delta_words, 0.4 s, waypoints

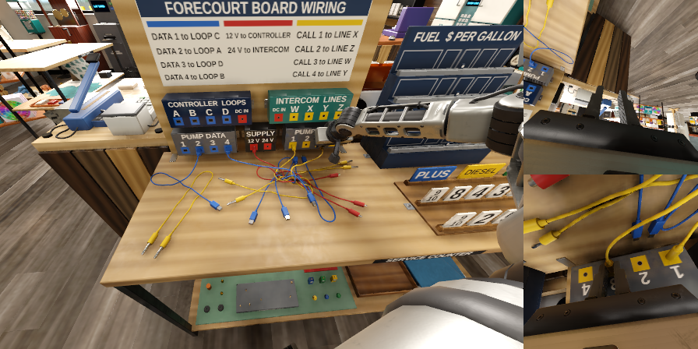R 223 402 596, -5 77 64, -100 0 -8, 12. L -463 230 161, -25 76 59, -92 0 -40, 27. Base. Head -23 43. Camera 471, 0 68 73, 100 0 0

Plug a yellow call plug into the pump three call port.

R away 2 tipaway 1 open 12 L near 1 tipaway 0 B500500500
